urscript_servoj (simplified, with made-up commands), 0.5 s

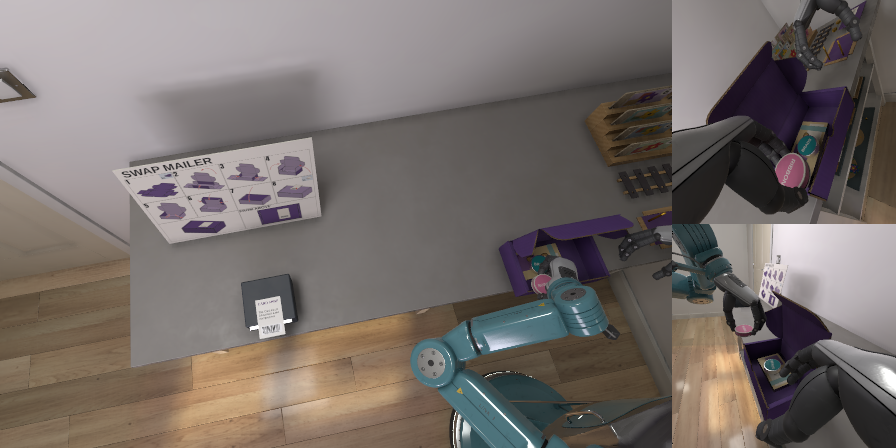R joints 53 62 -22 125 103 -73 24, 427 -179 940, -34 46 -82, 80 60 1, 64, tips 15 7 124, 21 86 125, 4 86 126. L joints 81 28 -51 130 59 -99 45, 454 50 925, -1 0 -100, -78 62 0, 40, tips 16 -17 124, 21 -74 125, 4 -72 125. Torso joints 169. Base. Camera 412 571 1812, 34 -11 -93, -30 -95 0
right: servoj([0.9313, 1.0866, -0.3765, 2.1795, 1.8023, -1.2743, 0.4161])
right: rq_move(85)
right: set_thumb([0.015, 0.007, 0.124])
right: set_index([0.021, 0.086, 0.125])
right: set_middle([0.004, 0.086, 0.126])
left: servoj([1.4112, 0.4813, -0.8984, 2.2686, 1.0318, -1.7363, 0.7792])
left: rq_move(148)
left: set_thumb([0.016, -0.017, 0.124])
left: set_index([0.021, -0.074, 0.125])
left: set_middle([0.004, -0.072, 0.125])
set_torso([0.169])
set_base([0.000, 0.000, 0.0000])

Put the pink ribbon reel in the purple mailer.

right: servoj([0.3147, 1.2664, 0.0900, 2.0484, 2.0601, -0.9242, 0.3563])
left: servoj([1.5008, 0.2096, -1.1021, 2.0724, 0.8450, -1.7540, 0.9832])
left: rq_move(186)
left: set_thumb([0.016, -0.030, 0.123])
left: set_index([0.021, -0.065, 0.123])
left: set_middle([0.004, -0.067, 0.123])
set_base([0.000, 0.000, 0.0001])
